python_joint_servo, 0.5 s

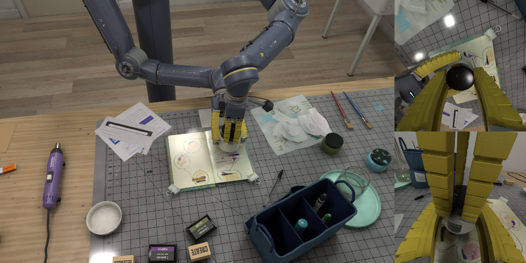R joints 23 -8 -53 77 -33 -86 -77, 658 68 69, 93 -25 -26, -26 -96 0, 68. L joints 67 18 -74 78 104 -114 159, 654 70 117, 0 0 -100, 90 -43 0, 56. Camera 1190 -251 891, -58 22 -79, 35 94 1
right.servo_j([0.408, -0.146, -0.933, 1.336, -0.572, -1.501, -1.352])
right.gripper.move(0.068)
left.servo_j([1.162, 0.307, -1.292, 1.366, 1.813, -1.986, 2.774])
left.gripper.move(0.056)

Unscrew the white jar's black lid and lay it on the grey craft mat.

right.servo_j([0.408, -0.147, -0.933, 1.334, -0.572, -1.504, -1.353])
right.gripper.move(0.054)
left.servo_j([1.175, 0.310, -1.295, 1.374, 1.830, -1.996, 2.784])
left.gripper.move(0.045)
